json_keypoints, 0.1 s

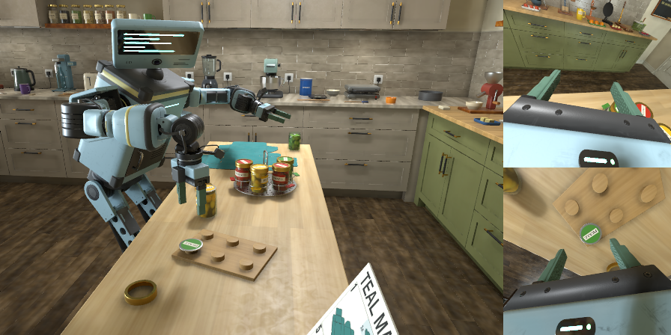R 557 -483 146, 0 0 -100, 90 -43 0, 81. L 589 278 251, 96 2 -27, 2 -100 0, 94. Base. Camera 1028 -1243 553, -35 88 -32, 93 37 1
{"right": {"points": [556.9, -483.2, 265.9, 511.1, -460.9, 146.1, 602.2, -504.6, 145.7]}, "left": {"points": [473.7, 276.6, 282.8, 590.2, 221.5, 250.7, 588.3, 335.5, 250.6]}, "base": [0.0, 0.0, 0.000]}

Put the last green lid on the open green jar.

{"right": {"points": [557.7, -495.2, 232.3, 510.0, -479.0, 112.3, 605.7, -511.2, 112.4]}, "left": {"points": [473.8, 276.5, 283.4, 590.3, 221.4, 251.4, 588.5, 335.4, 251.3]}, "base": [-0.1, -0.1, 0.000]}
